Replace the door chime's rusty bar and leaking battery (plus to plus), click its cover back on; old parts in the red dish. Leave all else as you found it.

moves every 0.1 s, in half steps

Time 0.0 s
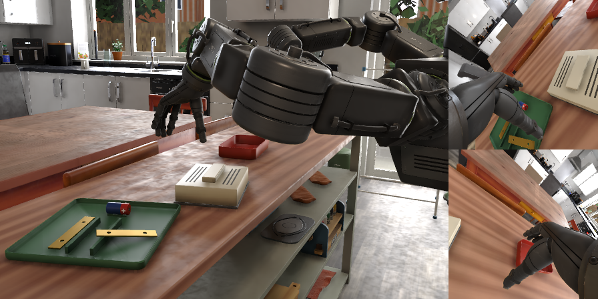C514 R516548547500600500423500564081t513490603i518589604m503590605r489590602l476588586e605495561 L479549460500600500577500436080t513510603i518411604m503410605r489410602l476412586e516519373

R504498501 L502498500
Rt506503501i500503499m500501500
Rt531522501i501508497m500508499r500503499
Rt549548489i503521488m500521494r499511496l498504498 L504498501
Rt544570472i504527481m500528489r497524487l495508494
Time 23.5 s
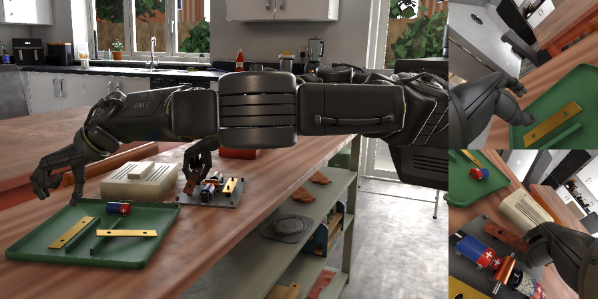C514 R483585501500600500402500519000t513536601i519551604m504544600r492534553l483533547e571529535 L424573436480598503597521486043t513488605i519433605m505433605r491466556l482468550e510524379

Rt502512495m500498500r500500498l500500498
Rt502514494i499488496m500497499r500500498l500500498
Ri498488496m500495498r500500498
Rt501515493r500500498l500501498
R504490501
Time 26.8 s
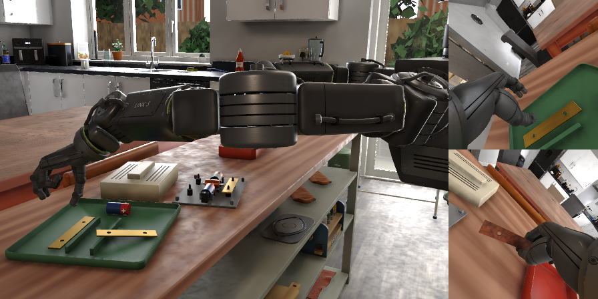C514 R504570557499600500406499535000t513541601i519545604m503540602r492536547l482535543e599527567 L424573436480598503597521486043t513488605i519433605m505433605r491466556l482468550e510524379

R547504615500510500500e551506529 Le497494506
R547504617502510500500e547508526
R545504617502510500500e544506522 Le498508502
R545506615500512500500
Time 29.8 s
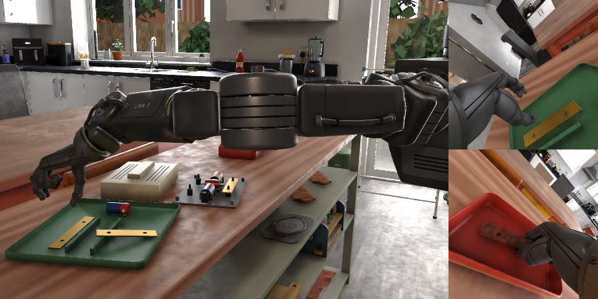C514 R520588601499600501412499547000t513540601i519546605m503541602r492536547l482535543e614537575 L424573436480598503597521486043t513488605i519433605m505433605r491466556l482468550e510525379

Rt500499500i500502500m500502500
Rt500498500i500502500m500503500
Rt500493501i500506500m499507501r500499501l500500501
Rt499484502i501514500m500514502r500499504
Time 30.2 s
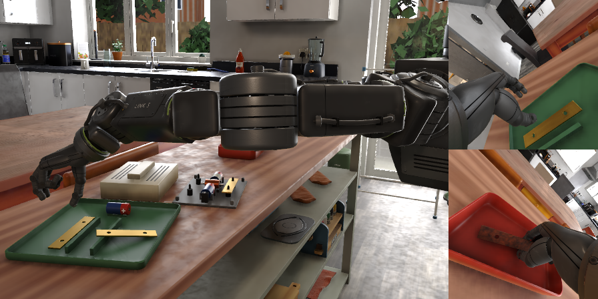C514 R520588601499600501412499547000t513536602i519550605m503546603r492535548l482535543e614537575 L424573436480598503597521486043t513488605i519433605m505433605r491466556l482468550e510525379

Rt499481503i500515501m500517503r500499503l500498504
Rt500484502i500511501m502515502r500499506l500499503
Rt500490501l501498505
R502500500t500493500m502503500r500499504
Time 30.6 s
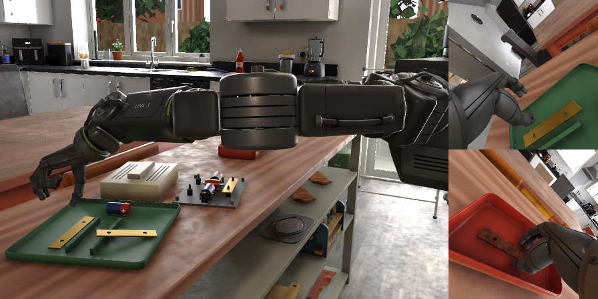C514 R520588601499600501412499547031t512519604i520563606m504563605r492534554l482533548e614537575 L424573436480598503597521486043t513488605i519433605m505433605r491466556l482468550e510525379

Rt500494500r500500502l501499503
hold
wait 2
Rt500502500i500498499
Rt501508499i500496499m500497499r500500499 Lt500502500i500497500m500504499
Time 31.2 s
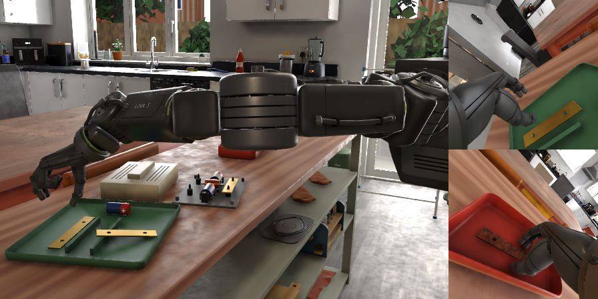C514 R520588601499600501412499547036t512514604i520563605m505563605r492534555l482532549e614537574 L424573436480598503597521486043t513488605i519433605m505433605r491466556l482468550e510525379

Rt501513498i500493499m500495499r500500497l500500498 Lt500509501i498489501m499515491
Rt501513498m500495499 Lt499517500i495482500m499526476
Rt501510498m500496499l501500498 Lt500519498i495482498m500526464
Rt500505499r500500498l501501498 Lt500514498i495489497m501514469
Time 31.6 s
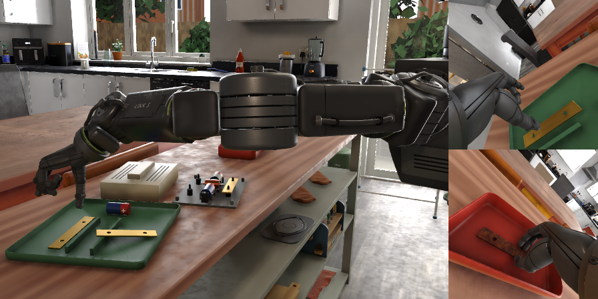C514 R520588601499600501412499547017t513527602i520557604m505557604r492534552l482532548e614537574 L424573436480598503597521486053t512503605i516416606m504458583r491466556l482468550e510525379

Ri500499500r500500498 Li498495498m501505484
Rt500497501i500501500m500501501r500500498l500500498 Li498497499m501502494
Rt500498501m500500501r500500498l500500498 Lm500501496
Rt500499500i499500500r500500498
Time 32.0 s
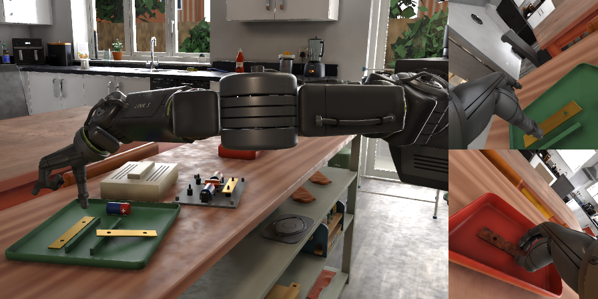C514 R520588601499600501412499547016t514528602i520557604m505557604r492534550l483533545e614537575 L424573436480598503597521486059t513510603i513412604m505464565r491466556l482468550e510525379

Rt499488502i500505501m500504501r500500504l500500503
Rt499485502m500505501
Rt499485503
Rt500493501i501503500r500500503 Lt500499500i500502500
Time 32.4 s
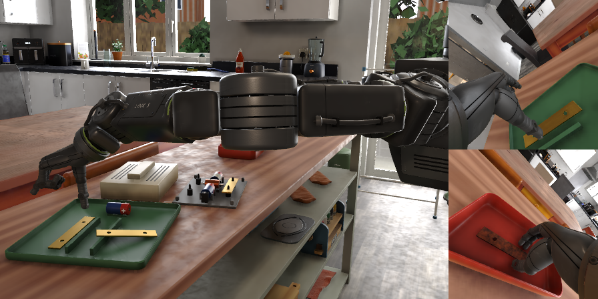C514 R520588601499600501412499547032t513517604i519561605m505561605r492534554l482533548e614537574 L424573436480598503597521486060t513510603i513411604m505464563r491466556l482468550e510525379

R504492501l500500502 L502504500t500496501i500505501
R504484501 L502514500t500494501i500504501
R502464500t500501500 L504520501t500493502i500506502
R502448498t500502500 L504522499t500497501i500502501
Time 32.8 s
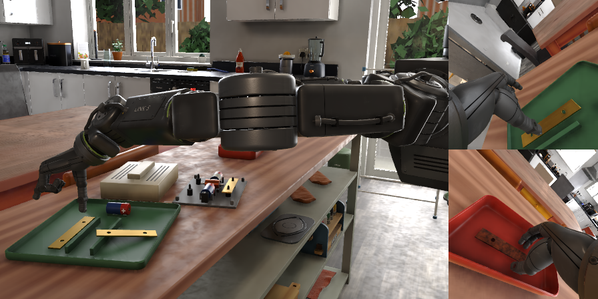C514 R520585601499600501412499547036t513514605i520562605m505562605r492534556l482533550e614535575 L424576436480598503597520486052t513505605i513416605m505464563r491466556l482468550e510525379

R502448498 L502514498502500502500t500499500i500501500
R504458501t500502500 L502508500
R504476501 L502500500
R502488500 L504498501500500500500
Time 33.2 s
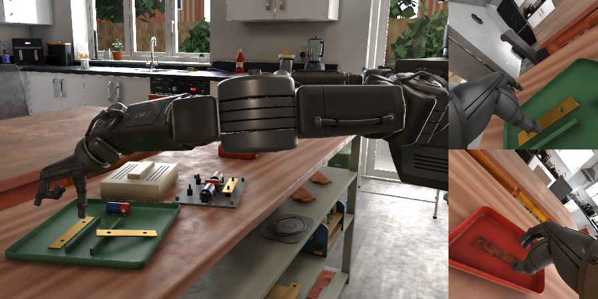C514 R520577601499600501412499547033t513516605i520562605m505562605r492534556l482533550e615532575 L424578436479598503597521486050t513504605i513418605m505464563r491466556l482468550e510526379

hold
hold
hold
L502506502
L500516502
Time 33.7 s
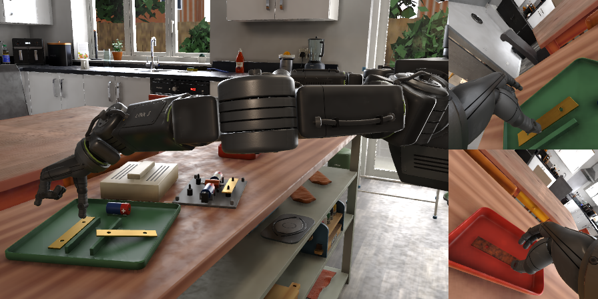C514 R520577601499600501412499547033t513516605i520562605m505562605r492534556l482533550e615532575 L424578436479598503597521486051t513504605i513417605m505464563r491466556l482468550e510526379

L500526502
L502528502
L502526500
L502520500
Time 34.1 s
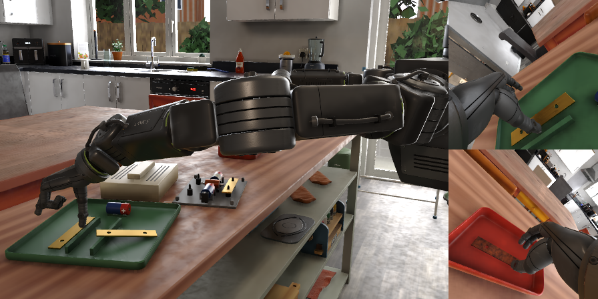C514 R519577601499600501412499547033t513516605i520562605m505562605r492534556l482533550e615532575 L423583436479598503597521486051t513504605i513417605m505464563r491466556l482468550e509526381

hold
hold
L496498501
L490498503
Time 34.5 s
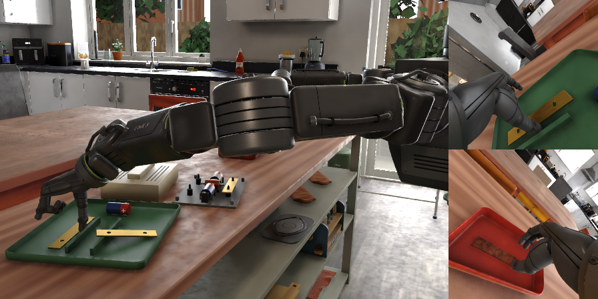C514 R520577601499600501412499547033t513516605i520562605m505562605r492534556l482533550e615532575 L423585436479598503597521486051t513504605i513417605m505464563r491466556l482468550e509527381

L481498504
L479498503
L479496503
L481496504
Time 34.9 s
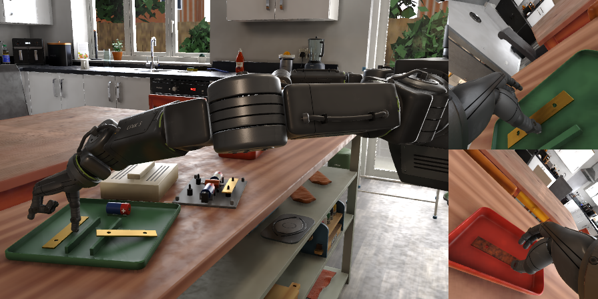C514 R520577601499600501412499547033t513516605i520562605m505562605r492534556l482533550e615532575 L419585437479598503597521486051t513504604i513417605m505464563r491466556l482468550e507526384

hold
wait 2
L502498498
hold
L502496500
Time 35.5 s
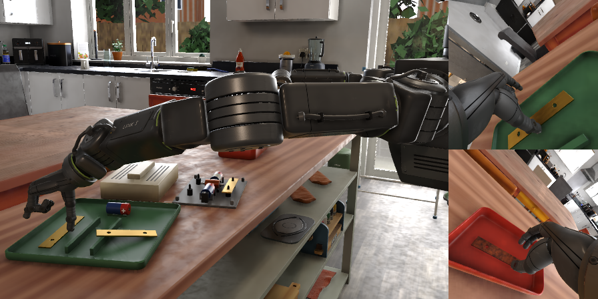C514 R520577601499600501412499547033t513516605i520562605m505562605r492534556l482533550e615532575 L417585437479598503597521486051t513504604i513417605m505464563r491466556l482468550e506526386

L502490500
L504482501498500498500
L508476499497498494500
L514474498496498487500
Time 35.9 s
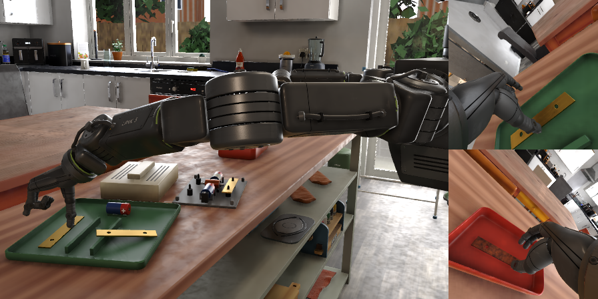C514 R520577601499600501412499547033t513516605i520562605m505562605r492534556l482533550e615532575 L418583437481598502597519486051t513504604i513417605m505464563r491466556l482468550e506526386

L523486497491500479500
L529500496490500472500t500498499i500503498
L529508498490500472500t500494496i500509491
L524508499491500477500t500489489i500512486
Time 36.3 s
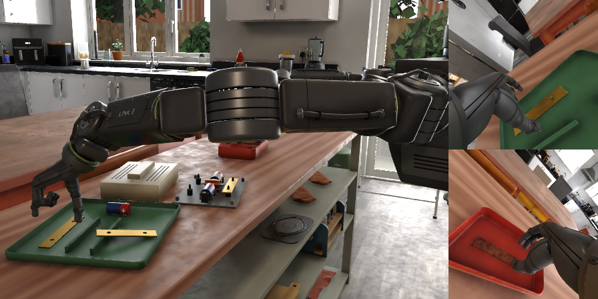C514 R520577601499600501412499547033t513516605i520562605m505562605r492534556l482533550e615532575 L422582436495600497599504486046t513502604i513422603m505464563r491466556l482468550e505524387

L516504500t500489487i500510488
Lt500490490i501510494
Lt500490494i500504498
Lt500496498i501505500
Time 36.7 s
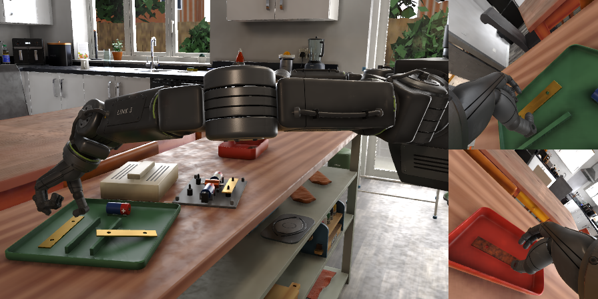C514 R520577601499600501412499547033t513516605i520562605m505562605r492534556l482533550e615532575 L424583436501600495599498486026t513488591i513435592m505464563r491466556l482468550e505524388

Lt500495499i500503500
Lt500499499i500503499m500500499r500500499
Lt501500500i500502500m500500499r501500500
Lt500501500i500502499r501500500
Lt500495499i501507498m500500499r500500499l501499499
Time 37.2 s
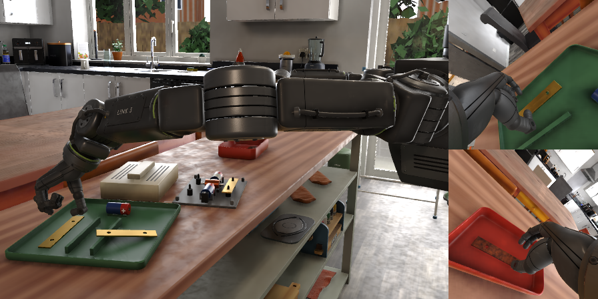C514 R520577601499600501412499547033t513516605i520562605m505562605r492534556l482533550e615532575 L424583436501600495599498486021t514485590i514439591m505463562r492466555l482468550e505524388

Lt500499500i500501500m500500501r499500500l500499500
Lt500495499i500504499m500500499r499500499l500499499
Lt500501501i499496502m500500501r500500501l500500501
hold
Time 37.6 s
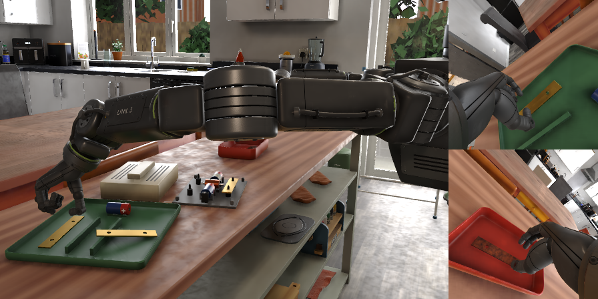C514 R520577601499600501412499547033t513516605i520562605m505562605r492534556l482533550e615532575 L424583436501600495599498486016t513481590i514442590m505463561r491466555l482467549e505524388

hold
hold
hold
L502506500500498498500
L502516500500496498500
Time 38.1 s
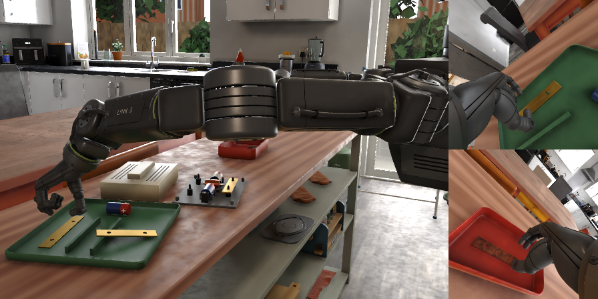C514 R520577601499600501412499547033t513516605i520562605m505562605r492534556l482533550e615532575 L424583436502600495599498486019t513483591i514438592m505464562r492466556l482467550e505524388

L502528500500494500500
L502536500500494500500
L504534501
L504526501
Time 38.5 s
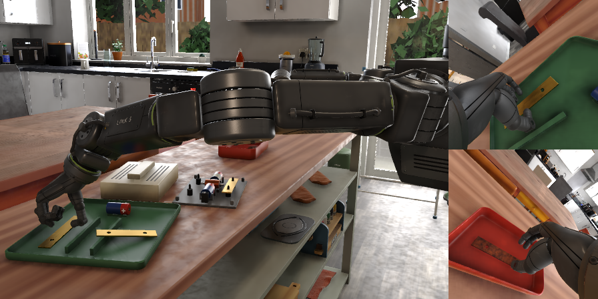C514 R520577601499600501412499547033t513516605i520562605m505562605r492534556l482533550e615532575 L424589436503600495599497490019t513483591i514438592m505464562r492466556l482467550e504525390

hold
L504504499
hold
hold
Lt501496500i501505500
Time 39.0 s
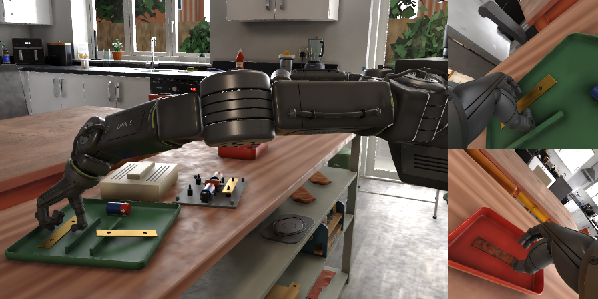C514 R520577601499600501412499547033t513516605i520562605m505562605r492534556l482533550e615532575 L424591436502600495599497490019t513482591i514438591m505464562r492466556l482467550e504526390

hold
Lt501496500
Lt500497500i500504501
Lt500498500i500504501
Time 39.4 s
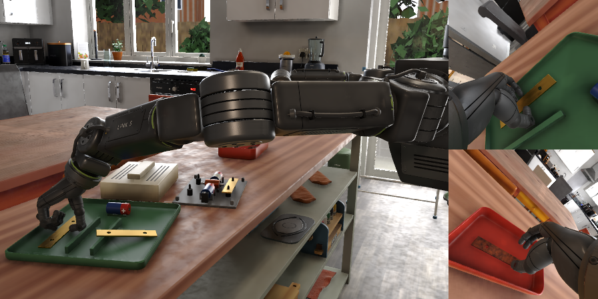C514 R520577601499600501412499547033t513516605i520562605m505562605r492534556l482533550e615532575 L424591436502600495599497490012t514478591i515443591m505464562r492466556l482467550e504526390

Lt500498500i500504501
Lt500498500i500504501
Lt500501499i500500501
Lt500498498i500502499m500500499r500500499l500500499
Lt500497498i500503498m500500497r500500497l500500498
Lt501496499i501504499
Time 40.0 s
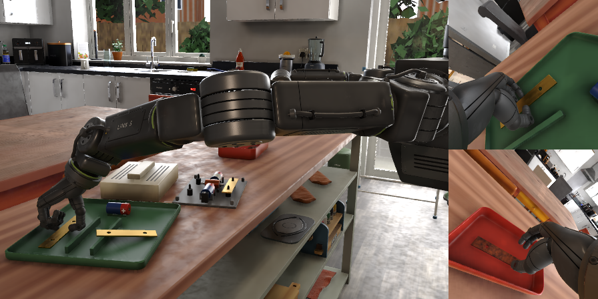C514 R520577601499600501412499547033t513516605i520562605m505562605r492534556l482533550e615532575 L424591436502600495599497490009t514477590i515446591m505464561r492466555l482467549e504526390

Lm500500497l501500498
Lt501496499i501506499m500500497r500500498l501500498
Lt500494498i501507498r500500498
Lt500493498m500500497r500500498l500500498
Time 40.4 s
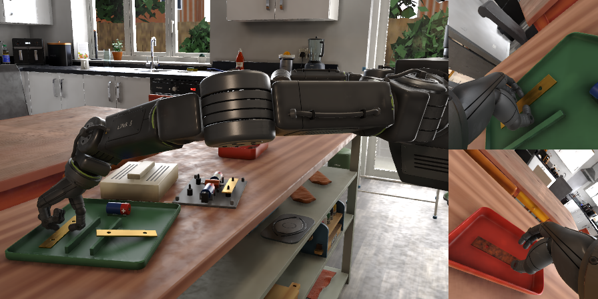C514 R520577601499600501412499547033t513516605i520562605m505562605r492534556l482533550e615532575 L424591436502600495599497490009t515477590i515446591m505463558r492466552l482467547e504526390

Lt500492497i501508497r500500498l500500498
L502498500
L502492500m500500498r500500498l500499498
L502478498
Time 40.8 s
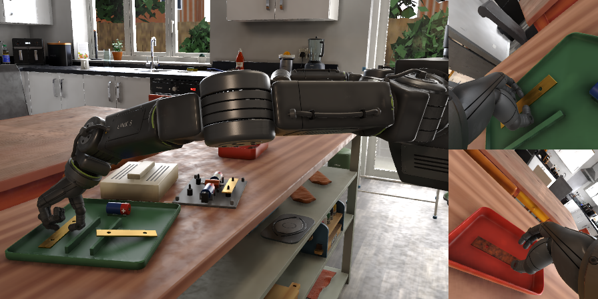C514 R520577601499600501412499547033t513516605i520562605m505562605r492534556l482533550e615532575 L424591436503600495599497490009t514477591i515446591m505463555r492466550l482467545e504526390

L502460498
L502452498m500499498r500499498l500499499
L502458500e499482504
L502470502e499488504
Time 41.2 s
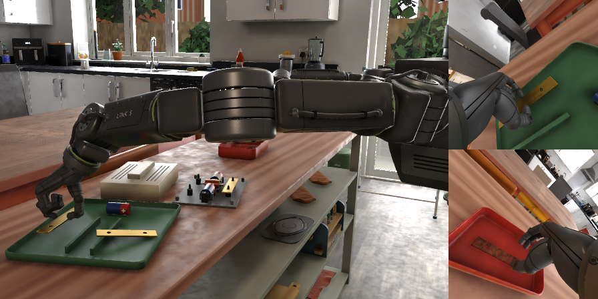C514 R520577601499600501412499547033t513516605i520562605m505562605r492534556l482533550e615532575 L424584436503600495599497490010t514477591i515447592m505463553r492466548l482465544e505524389

Le497494506
Lr499499499
hold
hold
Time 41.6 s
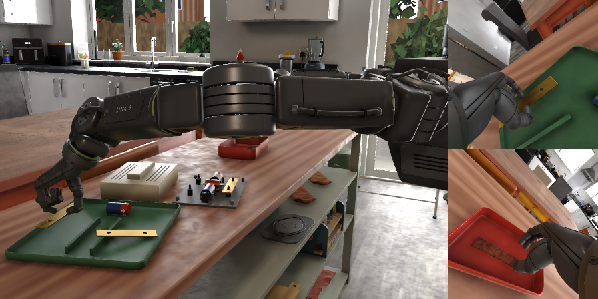C514 R519577601499600501412499547033t513516605i520562605m505562605r492534556l482533550e615532575 L424582436503600495599497490010t514477591i515447592m505462553r491465547l482465543e505523389

L509488505
L515476512
L529460528500500498500
L543448544501502496500
